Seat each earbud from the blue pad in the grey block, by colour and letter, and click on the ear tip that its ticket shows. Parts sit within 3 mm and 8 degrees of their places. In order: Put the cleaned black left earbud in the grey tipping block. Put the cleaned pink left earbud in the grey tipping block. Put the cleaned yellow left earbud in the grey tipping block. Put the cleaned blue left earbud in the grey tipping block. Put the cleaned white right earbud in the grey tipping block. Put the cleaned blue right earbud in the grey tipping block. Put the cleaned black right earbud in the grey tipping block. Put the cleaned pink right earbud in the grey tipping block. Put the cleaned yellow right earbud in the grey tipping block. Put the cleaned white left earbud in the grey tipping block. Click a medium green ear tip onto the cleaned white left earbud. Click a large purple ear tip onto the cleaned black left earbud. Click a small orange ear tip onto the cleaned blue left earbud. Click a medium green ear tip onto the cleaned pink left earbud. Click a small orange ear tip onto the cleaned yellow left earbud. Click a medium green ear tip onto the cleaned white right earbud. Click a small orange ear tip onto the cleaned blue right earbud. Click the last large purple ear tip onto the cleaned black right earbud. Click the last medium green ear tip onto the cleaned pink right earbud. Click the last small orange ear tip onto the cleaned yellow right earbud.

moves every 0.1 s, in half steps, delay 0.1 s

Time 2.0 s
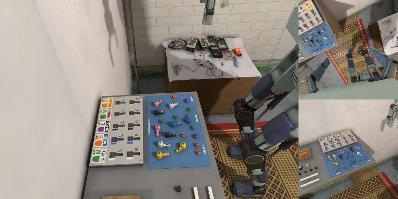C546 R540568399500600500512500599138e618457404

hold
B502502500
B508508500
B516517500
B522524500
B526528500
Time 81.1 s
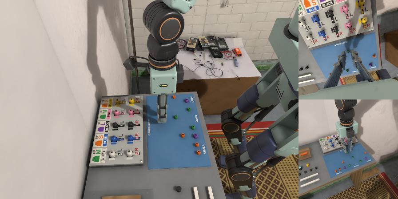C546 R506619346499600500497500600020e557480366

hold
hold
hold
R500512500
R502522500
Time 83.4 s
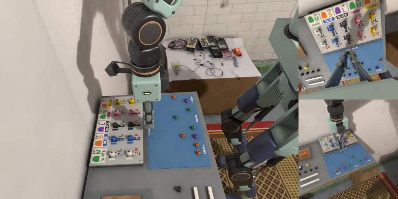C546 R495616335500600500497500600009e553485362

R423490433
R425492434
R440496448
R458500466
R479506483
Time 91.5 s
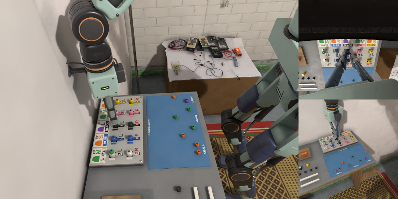C546 R472615340500600501471499596012e541498367

R500500500498500500492
R500504500
R502510500500500500500
R502512500
R500510500500500500504
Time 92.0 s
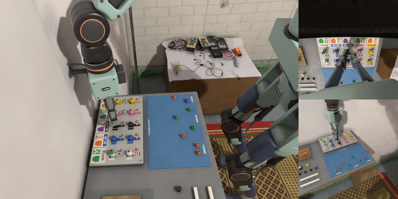C546 R472616340500600500471500596012e541498367

R500508500
R500512500
R500516500
R500520500
hold
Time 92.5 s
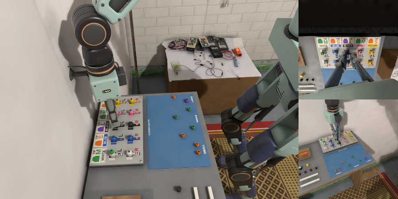C546 R472618340500600500471500596012e541499367

hold
R500508500
R500502500500500498510
R500500500500500500509
hold
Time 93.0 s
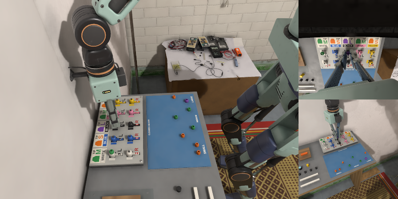C546 R472618340500600500471500596018e541500367

hold
R500496500
R502482500
R508470499500502500500
R534472495500506500497
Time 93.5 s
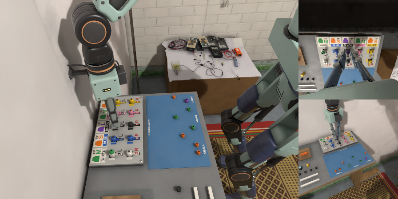C546 R472615340499600500471500596021e541498367

R563484491500510498500
R587492485500512500500
R601498483502514500500
R607500482502516498500
R607504482500518498500
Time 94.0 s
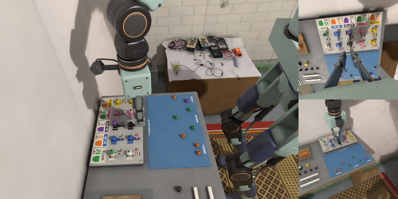C546 R493612337499600500482500598019e552485365

R607508482500518500500
R605512482500516498500
R581524486500512498500
R555536492500508498500
R530532496
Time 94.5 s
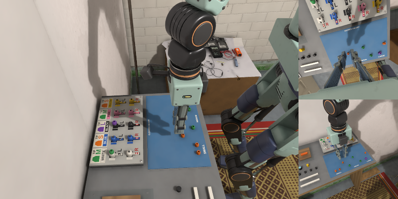C546 R519616333499600500496500600019e564475360

R508518499
R500508500
hold
hold
hold
R502514498
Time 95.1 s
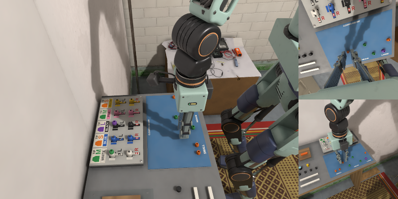C546 R521620332500600500497500600018e563477359

R502526498
R502522498
R500510498
hold
hold
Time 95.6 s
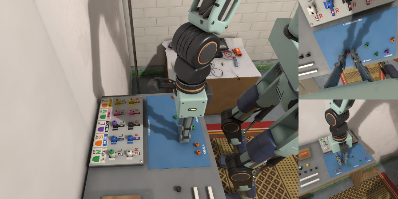C546 R522624332500600500496500600019e561479357

R500500500500500500490
hold
hold
hold
hold
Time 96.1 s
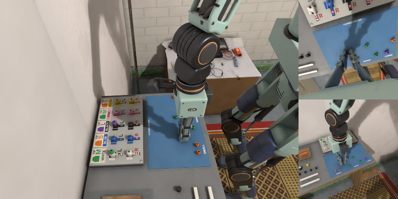C546 R522624332500600500496500600009e561479357

hold
R482476501
R459454498
R426456495
R398472491
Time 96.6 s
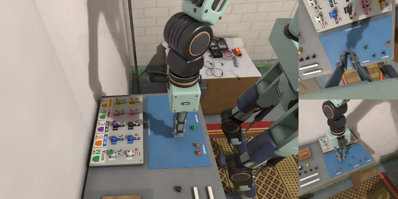C546 R516618331500600500496500600009e562478359

R381482491
R379486492
R384490493
R386492493
R408496494
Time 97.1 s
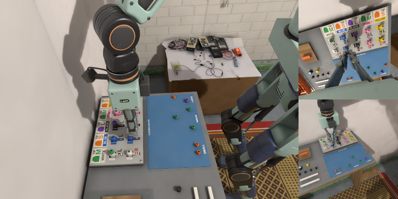C546 R484613329501600500497500600009e549490360

R437500495
R467506497
R490508498
R500506498
R500502500500500502500
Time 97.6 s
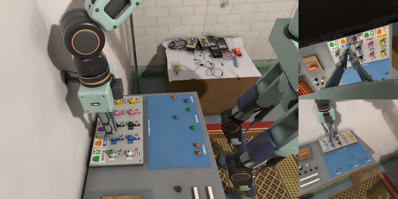C546 R472614328501600500497500600010e542501359

hold
hold
R500500498
hold
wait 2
R502506500500500500496
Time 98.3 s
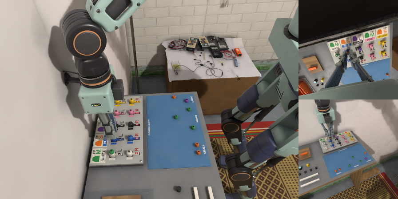C546 R472615328500600500497500600010e542501359

R502510500
R500510500
R500510502
R500510502
R500512500
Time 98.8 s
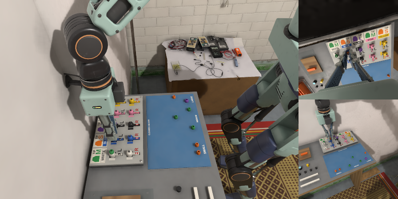C546 R472617328500600500497500600010e542502359

R502516500
R502522500
hold
hold
hold
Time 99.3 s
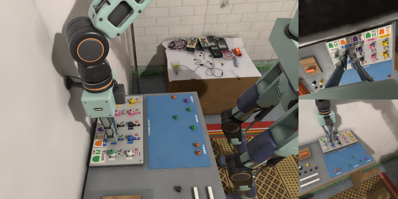C546 R472618328500600500497500600010e541503358

R500506500
R500502500500500500510
R500500500500500500509
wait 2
R502498500
R511482504
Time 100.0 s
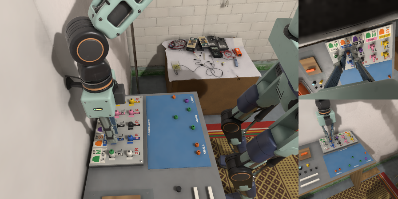C546 R472618328500600500497500600019e542502358

R524466511
R554468524
R585484538
R606494549
R617500553
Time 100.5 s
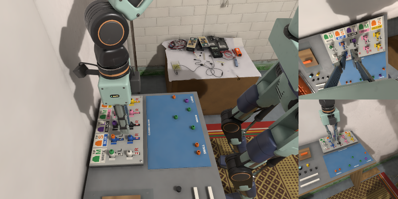C546 R484612333499600500497500600019e549490362

R624506556
R619512553
R593526543
R567538530
R532532513
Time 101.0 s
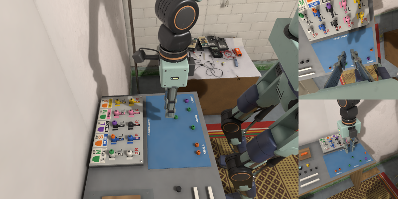C546 R514615347498600500496500600019e563474368

R511520504
hold
R498504500
hold
hold
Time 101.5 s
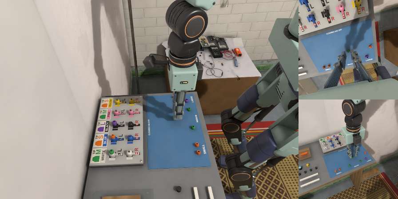C546 R518620349499600500496500600019e561475368

hold
R500512500
R498524500
R496520501
R498510502
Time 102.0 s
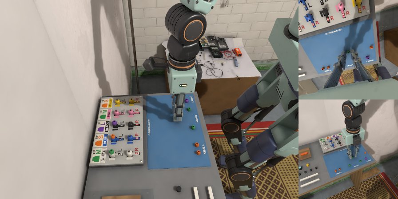C546 R518623349500600500496500600019e560477367

hold
hold
hold
R500500498500502500490
hold
R500500500
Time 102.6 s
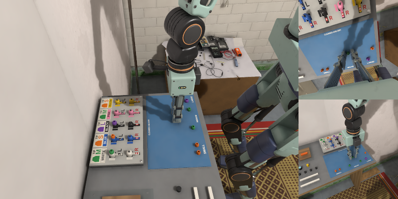C546 R518624349500600500497500600017e559478367

hold
hold
hold
R484480500
R462460502
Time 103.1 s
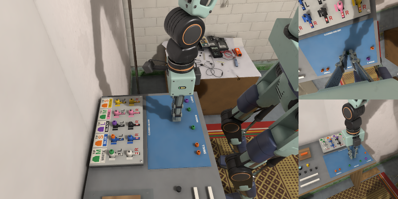C546 R517624349500600500497500600010e559478367

R430460504
R404474506
R390484508
R390488508500498500500
R390488506
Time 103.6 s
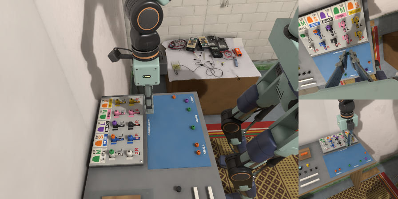C546 R494615351500600500497500600010e554481370

R394490506
R414492505
R440494505
R468500503
R490508500
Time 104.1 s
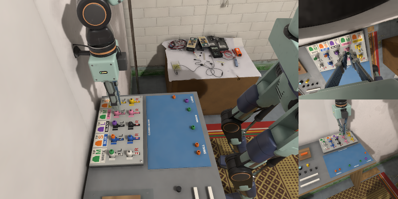C546 R472613352501600500497500600011e543494371

hold
R500504498
hold
hold
hold
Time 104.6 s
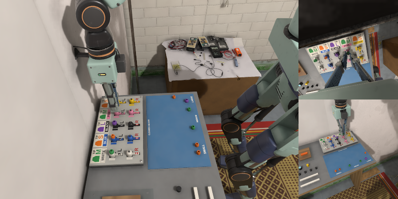C546 R471615352500600500497500600011e542496371

R502504502500500500496
R502510502
R502512500
R500510500
R500508500
R500510500
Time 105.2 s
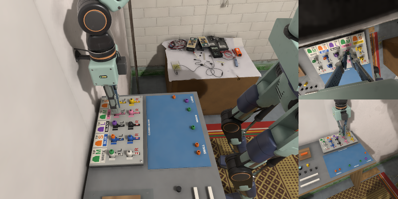C546 R471616352500600500497500600011e542496371

R500516500
R500518500
R500514500
hold
hold
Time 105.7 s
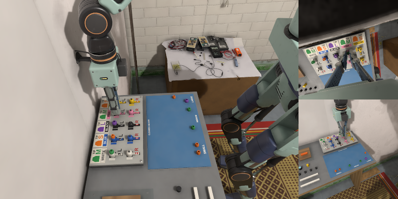C546 R471618352500600500497500600011e541497371

R500508500
R500502500500500500510
R500500500500500500509
hold
hold
R502498500
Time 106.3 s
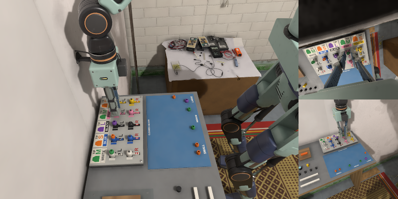C546 R471618352500600500497500600020e541497371

R510482502
R524466509
R554470524
R586486536
R608494545
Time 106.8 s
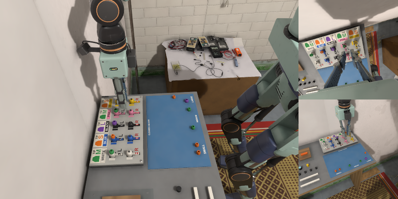C546 R480613356499600500497500600020e546490373

R621498549
R625506552
R621514549
R595526538
R567538526501502496500
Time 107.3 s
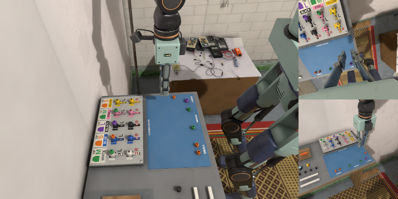C546 R511614369498600500496500600020e562473379

R534532513
R509520505
R500508500
hold
hold
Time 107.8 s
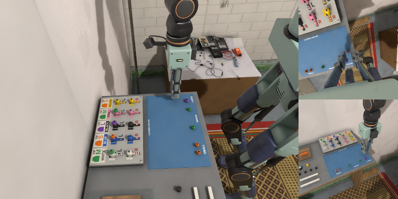C546 R518620371500600500497500600020e561474380

R500502500
hold
hold
R500512500
R500524500
R500522502
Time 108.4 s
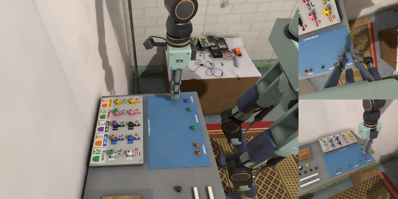C546 R518621371500600500497500600020e560474380

R500510502
hold
hold
R500500500500500500488
hold
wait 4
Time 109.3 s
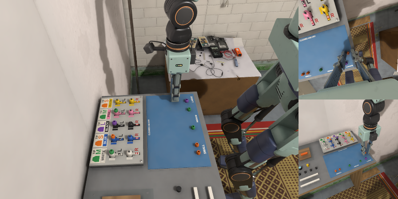C546 R518624372500600500497500600020e558476379

hold
hold
hold
hold
R483476496
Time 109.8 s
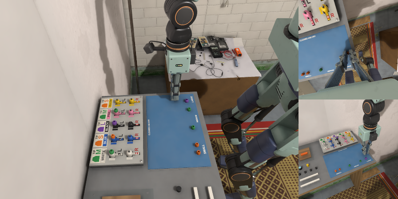C546 R518624372500600500497500600009e558476379

R461454494
R429456488
R403472484
R388482482
R386488483
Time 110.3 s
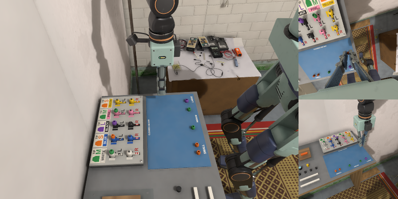C546 R503616369500600500497500600009e557477379

R386490483
R388492482500498502500
R413496487
R442500491
R469504495
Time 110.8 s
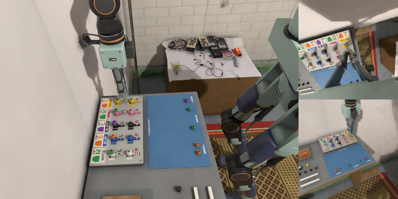C546 R474613365501600501497499600009e544491377

R490508498
R498506500
R500504502
hold
hold
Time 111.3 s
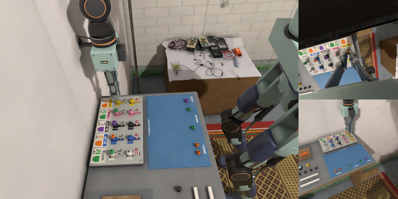C546 R470614364500600500497500600010e542494377

hold
R502506500500500500496
R502510500
R502510500
R500508500
R500510500
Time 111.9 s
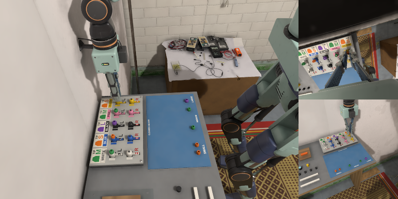C546 R471616364500600500497500600010e542495377

R500512500
R500516500
R500520500
hold
hold
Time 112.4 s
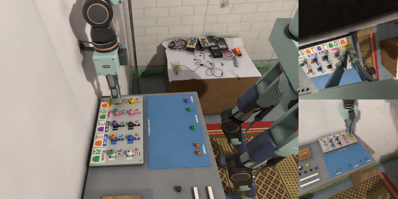C546 R471618364500600500497500600010e541496377

R500508500
R500502500500500500510
R502500500500500500509
hold
hold
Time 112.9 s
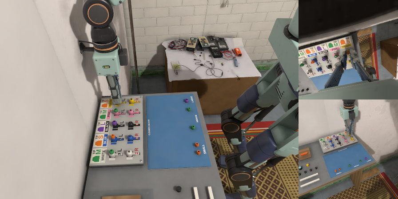C546 R471618364500600500497500600018e541496377

R498496500
R500484498
R508470497
R534472485
R561484475
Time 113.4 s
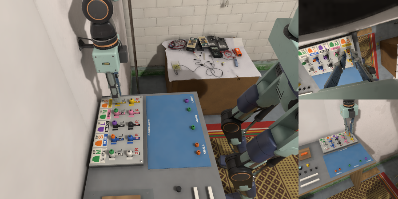C546 R472614364500600500497500600019e543493377

R583492463
R595496459
R603498456
R603500456
R601502457
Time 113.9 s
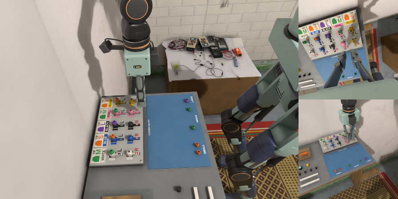C546 R494612354499600501497499600019e555480372

R602506454
R602508454
R597512457
R578524466
R551534478
